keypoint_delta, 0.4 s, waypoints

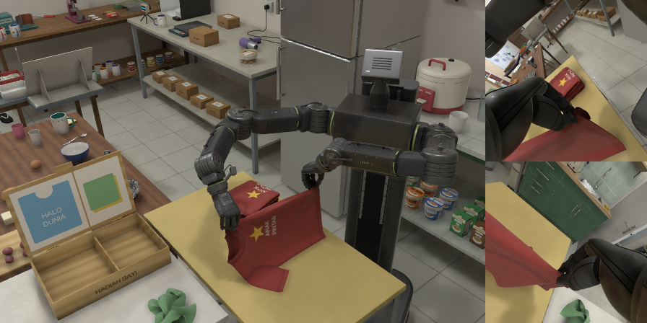R -71 928 1119, 0 100 0, 52 0 -85, 0, tips 11 31 105, 18 42 105, 3 43 106, -10 34 100, -23 40 92. L 204 927 1323, 0 100 0, 67 0 -74, 1, tips 13 -29 105, 18 -43 106, 7 -43 106, -11 -39 103, -23 -40 92. Base. Camera 1138, -2 53 85, 100 4 0

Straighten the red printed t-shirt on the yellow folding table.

R502441498499500500499500500t506539477i498479489m502489494r500500500l500500500 L501441498498501504504501498t505462478i498521490m497511494r500501500l500500500 B500500500
